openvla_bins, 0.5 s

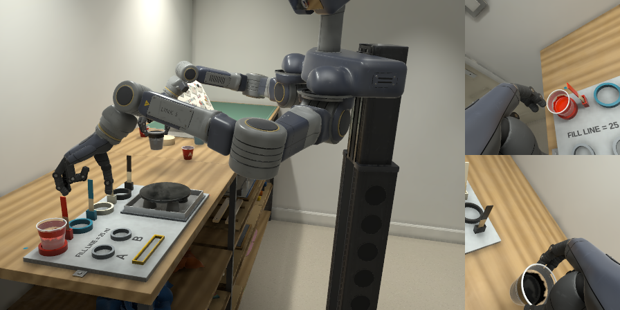R -271 -82 1525, -4 96 29, -96 5 -28, 51, tips 16 11 124, 24 77 126, 7 76 125, -10 42 56, -22 42 51. L -324 75 970, -4 95 30, 100 2 7, 76, tips 15 -1 125, 24 -92 126, 6 -92 126, -10 -41 66, -21 -39 60. Base. Camera 538, 4 -96 -29

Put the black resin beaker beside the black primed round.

133 131 33 130 121 126 95 128 128 128 128 128 128 128 128 128 128 128 128 128 128 128 128 128 128 128 128 128 203 128 128 128 128 128 128 128 128 128 128 128 128 128 128 128 128 128 128
